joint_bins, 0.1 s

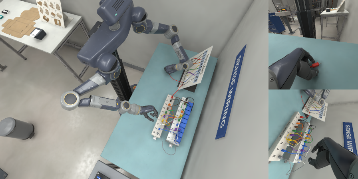R joints 99 104 -121 124 -9 -1 31, 421 -327 245, 68 -29 -67, 38 92 -1, 9, tips 15 30 124, 15 65 125, 6 43 74, -10 40 66, -21 39 60. L joints 35 57 -105 59 93 -101 -103, 332 231 15, -30 40 -86, 80 60 0, 13, tips 15 -27 124, 15 -67 126, 6 -43 74, -10 -40 66, -21 -39 60. Torso joints 737. Base. Camera 514 -567 1222, -28 35 -89, 90 43 -12

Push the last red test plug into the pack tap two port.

128 128 128 128 128 128 128 25 128 128 128 128 128 128 128 128 128 128 128 128 128 128 128 128 128 128 128 128 128 128 26 129 125 128 128 132 128 128 128 128 128 128 128 128 128 128 128 128 128 128
